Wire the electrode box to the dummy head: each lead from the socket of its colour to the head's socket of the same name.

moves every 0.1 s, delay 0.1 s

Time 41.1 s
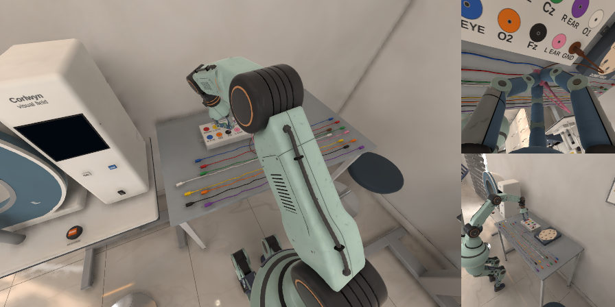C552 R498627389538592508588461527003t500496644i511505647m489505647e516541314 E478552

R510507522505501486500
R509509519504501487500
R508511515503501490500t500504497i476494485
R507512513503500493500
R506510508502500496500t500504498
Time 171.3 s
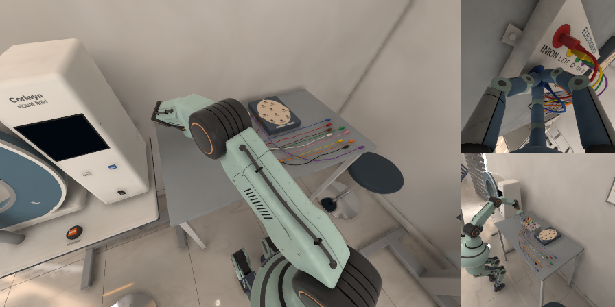C552 R471642389551578535571438535003t500495644i511506646m489505645e496557312 E478552

hold
Rt500502499
Ri483493490m518496490
Rt500501500i493498497m507499497
Rt500499500i501501500m499501500
Rt500497500i502502500m497502500
R500500500t500495500i504503500m496503500
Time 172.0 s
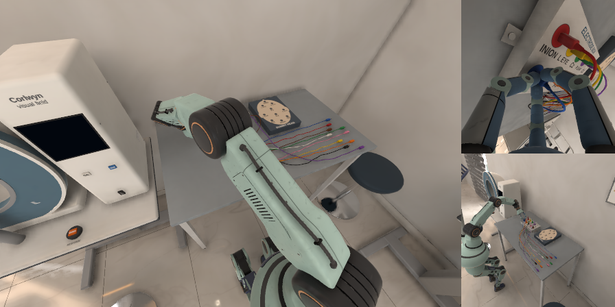C552 R471642389551579535571438535005t500495645i512505646m487505646e496557312 E478552

Rt500488501i507505500m494505500
Rt500489501i506504500
Ri502502501m499502501
Rt500495502
R500499500t500495502i499500500
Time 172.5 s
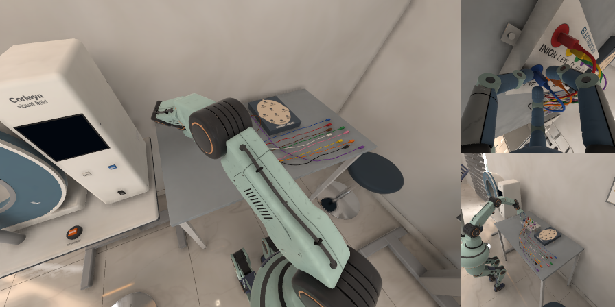C552 R471641389551578535571438535023t500484645i518510647m482510646e496557312 E478552

R500497500t500495502
R498495499t500495502
R496492498t500496502
R495487497t500499500
R494482495t500501499
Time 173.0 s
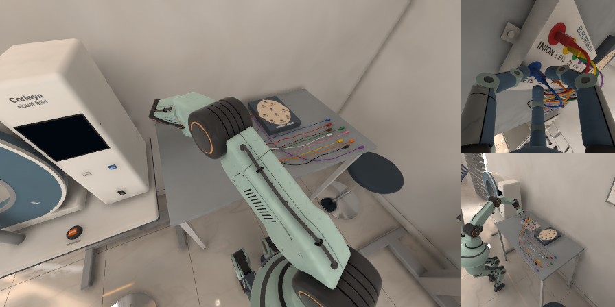C552 R470638389551579535571438535025t500478648i517510646m483510647e496556311 E478552

R495474494498498499500t500502499
R498467493496495498500
R503468493494491497500
R508472494492488495500
R512475495490486495500
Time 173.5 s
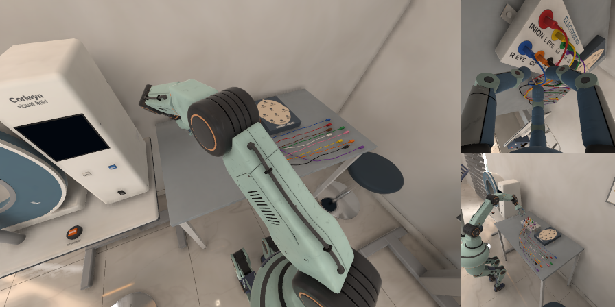C552 R470623385550579535564439546024t500480646i517510646m483510647e498548308 E478552

R515479496490486495500
R519481497490486494500
R521483498490486494500
R522485498490486495500
R523487498490486495500
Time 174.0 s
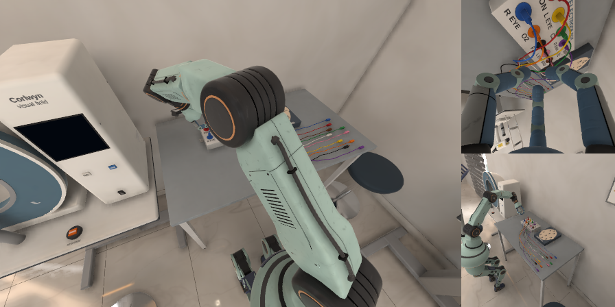C552 R479613383549580533542445572024t500480646i517510646m483510647e506538304 E478552

R525489498489486494500
R525490499490486494500
R525491499490486494500
R525492499490486495500
R526493500490485495500
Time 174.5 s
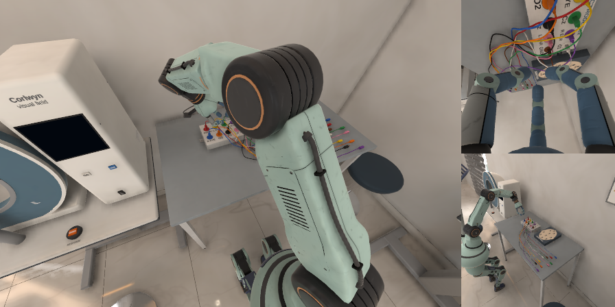C552 R492607383549582531515457589024t500480646i517510646m483510647e514529300 E478552

R526494500490485494500
R526495500490486494500
R526495500490486494500
R527496500490486495500
R527496500490486495500
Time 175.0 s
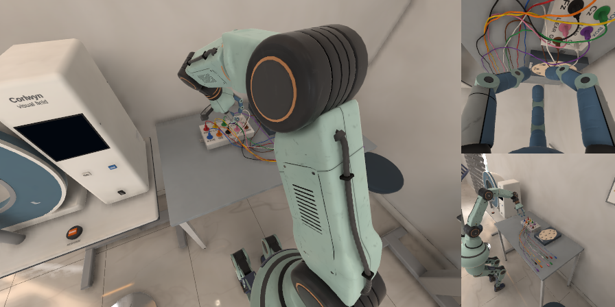C552 R507604383549582529485475596024t500480646i517510646m483510647e522524297 E478552

R527497500490486494500
R526496501490486494500
R526497501490485494500
R527498501490485494500
R527498501490486494500
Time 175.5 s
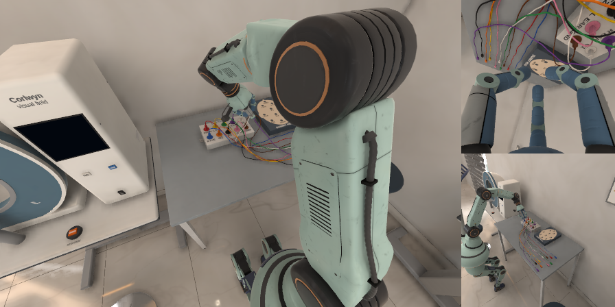C552 R522603383550583527458496590024t500480646i517510646m483510647e528520295 E478552

R526498501490486495500
R527499501489485495500
R527499501490486494500
R527499502490486494500
R526499502490486494500
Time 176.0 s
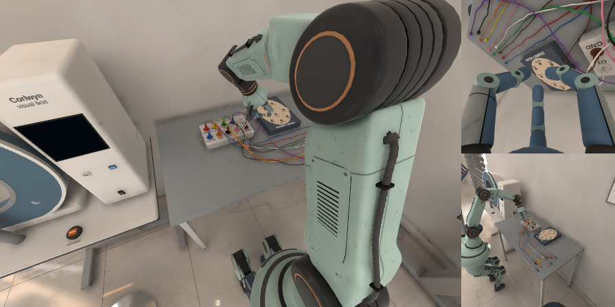C552 R535602384551583525437515576024t500480646i517510646m483510647e533518293 E478552

R527500501490485494500
R527500501490485494500
R527500502490486495500
R526501502490486495500
R527501502490486494500
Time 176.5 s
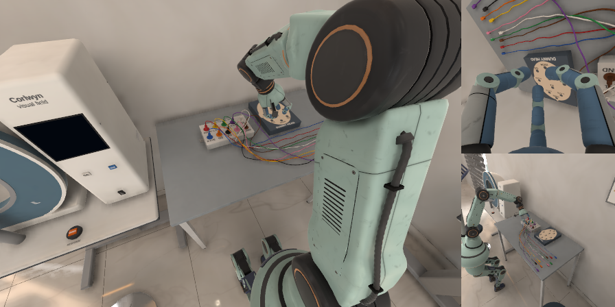C552 R551602385552582523421536549024t500480646i517510646m483510647e538517293 E478552

R527501502490485494500
R526501502490485494500
R526501502490486494500
R527501503490486495500
R527502503490486495500
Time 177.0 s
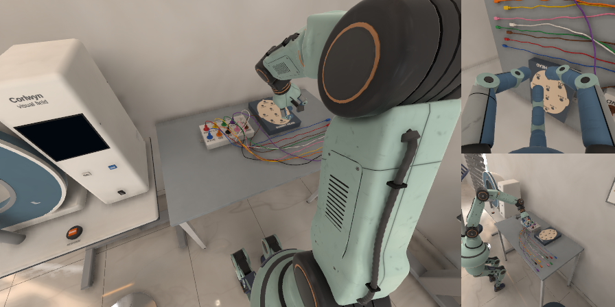C552 R566602386555581522416552518024t500480646i517510646m483510647e541516293 E478552

R526502503491486494500
R525502502491486494500
R523502503491487495500
R521502503492488495500
R518502503493490496500
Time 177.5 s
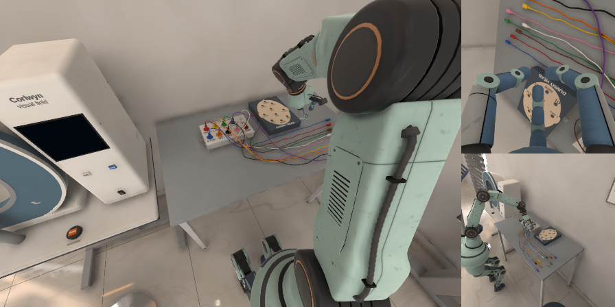C552 R578604388556580522420559489024t500480646i517510646m483510647e545517295 E478552

R515502503494492497500
R512502503496494498500
R510501503497495498500
R506500502
hold
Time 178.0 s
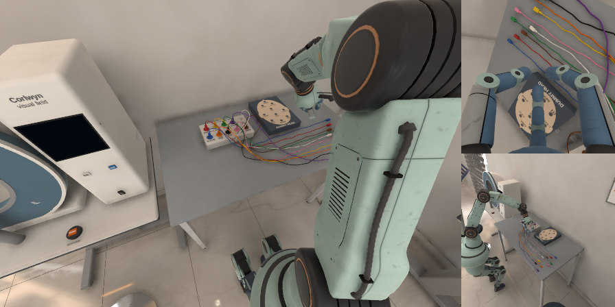C552 R586605390557579523426561471024t500480646i517510646m483510647e547518297 E478552

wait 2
B501497500
B502493500
R501501500 B503488500
B504483500
B505478499
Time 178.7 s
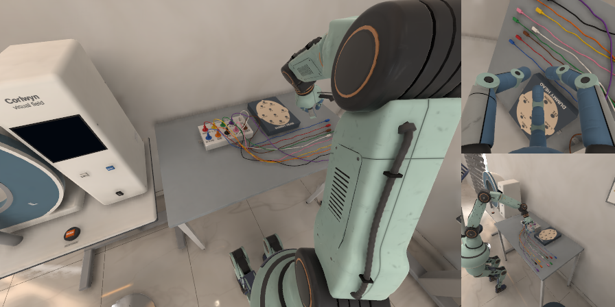C552 R586604390557579523427562471024t500480646i517510646m483510647e547518297 E478552

B506475499
B507471500
B508468500
B508466499
B509464499
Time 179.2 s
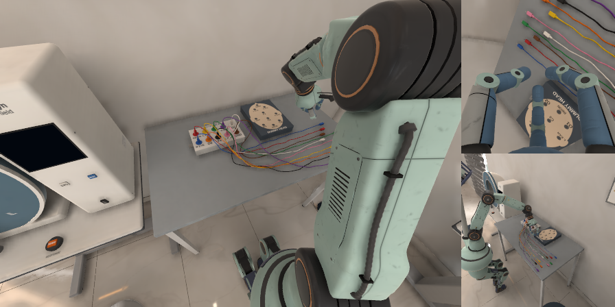C552 R586604390557579523427562471024t500480646i517510646m483510647e548518298 E478552

B509463500
B510463500
B509463499
B509464499
R500500500 B508466499
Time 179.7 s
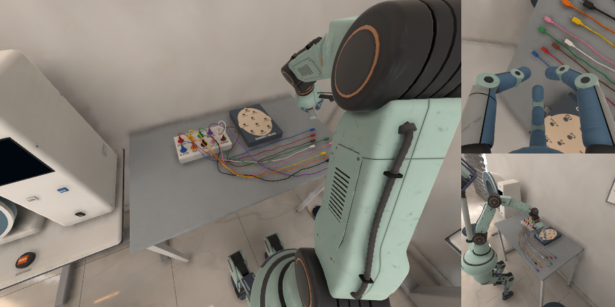C552 R586605390557579523426561471024t500480646i517510646m483510647e548518298 E478552

B508469500
B507472500
B506475500
B505479499
B504483499
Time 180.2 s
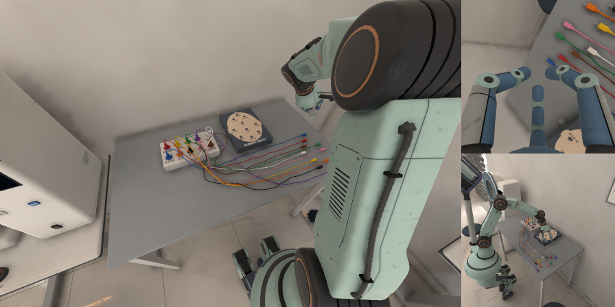C552 R586605390557579523427561471024t500480646i517510646m483510647e548518297 E478552

B503488500
B502493500
hold
hold
R498496497
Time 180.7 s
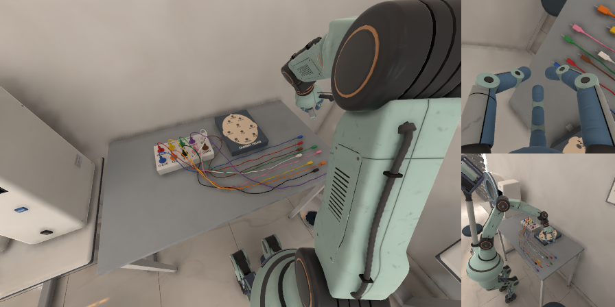C552 R586605390557579523426561471024t500480646i517510646m483510647e547518297 E478552

R496494494
R492502488
R488512482500500499500
R485522478501500497500
R483531476501500497500
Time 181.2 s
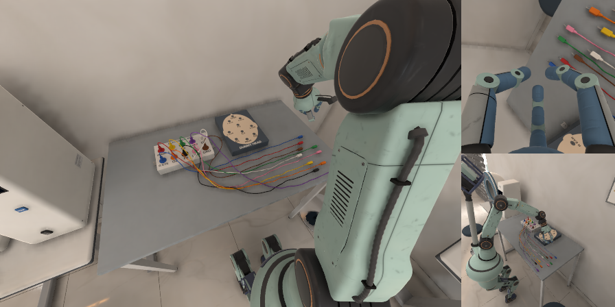C552 R584605386557579523427562471024t500480646i517510646m483510647e546516293 E478552

R483536475501500497500
R483539475501499497500
R485539477501499497500
R487538480501500498500
R490535484501500498500
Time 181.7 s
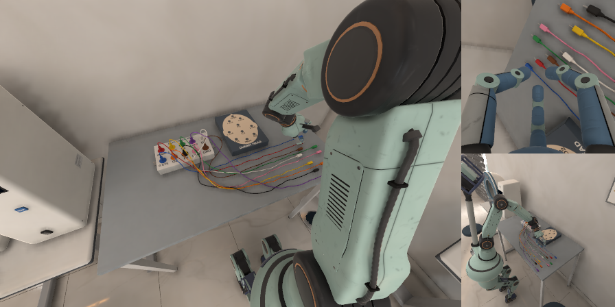C552 R575624372563574526432568472024t500480646i517510646m483510647e542517294 E478552

R493531487500500498500
R495527490500500498500
R497522494
R499517496
R500512498
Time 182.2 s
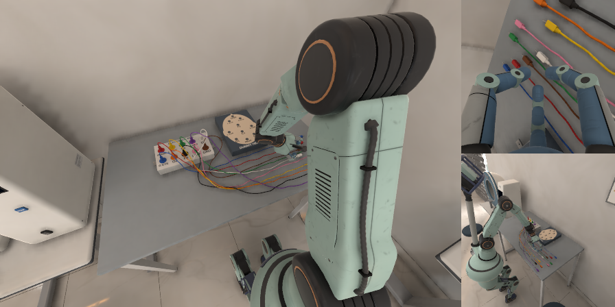C552 R571640365565571527435571473024t500480646i517510646m483510647e538523302 E478552

R501507499
R500502500500500500500
hold
hold
hold
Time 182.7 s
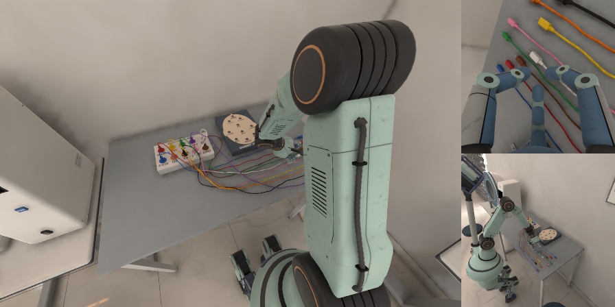C552 R571644364565571527434571473024t500480646i517510646m483510647e537524304 E478552

hold
R501500501
hold
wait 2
R505502502
R511504503
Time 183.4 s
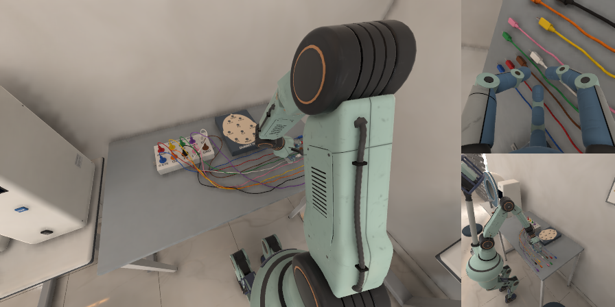C552 R571644365565571527434571473024t500480646i517510646m483510647e538524304 E478552

R516505504
R519506505
R519508506
R518510505
R512512503
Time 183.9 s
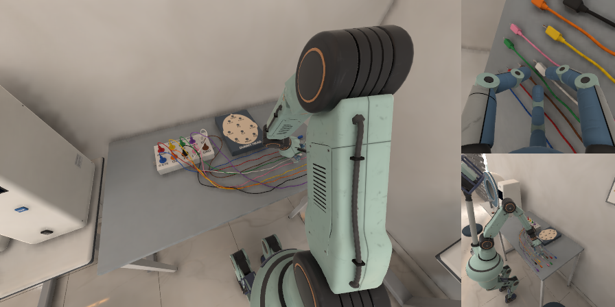C552 R580647367565571527434571473024t500480646i517510646m483510647e541526308 E478552

R504512501
R501510500
R500507500500501500500
hold
Ri500503501m500503501
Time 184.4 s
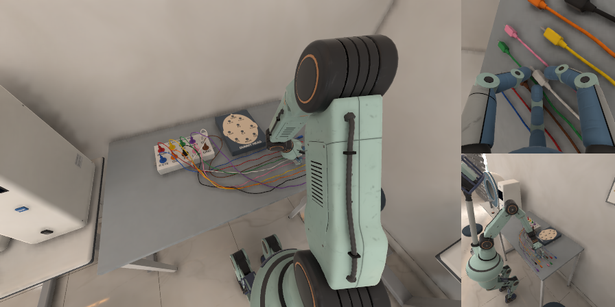C552 R583652368566571526434571474022t500480646i517508646m483507646e542530312 E478552

Ri500504502m500504501
Ri500505502m499505501
Rt500505500i496502501m504502501
Ri496501501m504501501
Rt500505500i495500500
Rt500505500i495500500m505500500
Rt500505500i495500500m505500500
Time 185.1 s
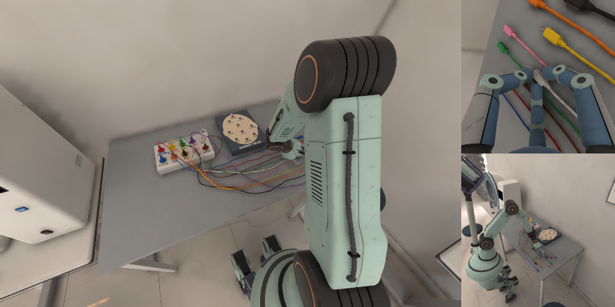C552 R583652368566571526434571474017t500484647i515506646m485506646e542530312 E478552

R501502500t500505500i495500500m505500500
R501502500t500505500i499502500m501502500
Rt500505500i500503500
Rt500505500
Rt500501500i498502500m503502500
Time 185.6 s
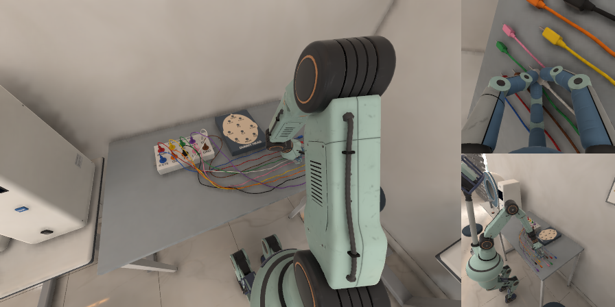C552 R583652368566571526434571474007t500492647i513504646m487504646e542530312 E478552

Rt500506496i490497496m510497496
hold
Ri490497496m510497496
R500498500t500506497i490497495m511497495
R500493500t500507497i489496495m512496495
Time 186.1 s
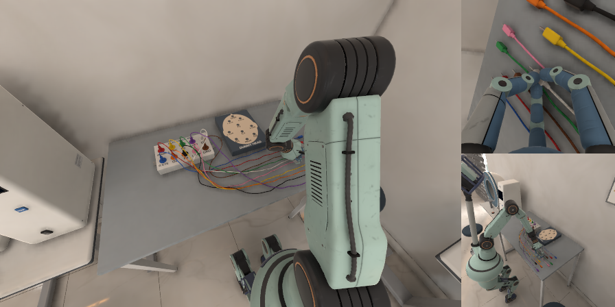C552 R583652368566571526434571474004t500494646i512504646m488504646e542530312 E478552

R500488500t500507497i487495494m513495494
R499485500t500507496i486495493m514494493
R498485499t500508495i485494492m515494491
R497485499i484493491m516493491
R498488499t500508495i483493490m517493490
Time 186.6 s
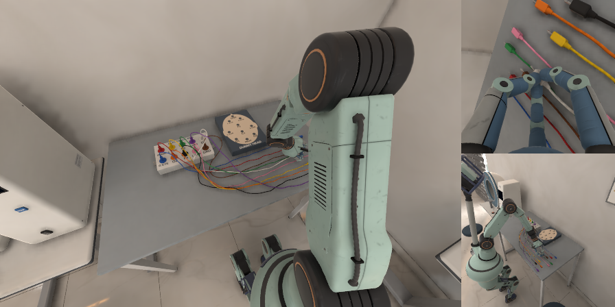C552 R583647368566571526434571474003t500496645i511504646m488504647e542526308 E478552

R498491499t500509494i482492489m518492489
R499495499t500510494i481492488m519492488
Ri480491488m520491488
hold
hold
